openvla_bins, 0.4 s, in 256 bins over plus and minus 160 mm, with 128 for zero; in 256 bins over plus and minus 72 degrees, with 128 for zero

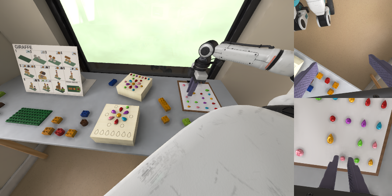R 267 -35 615, -1 69 72, -11 72 -69, 23. L -397 144 94, 0 70 72, -80 44 -42, 128. Base. Head -37 46. Camera 466, 0 -70 -72

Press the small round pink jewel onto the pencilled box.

128 137 138 128 128 128 46 128 128 128 128 128 128 255 128 128 128 128 128
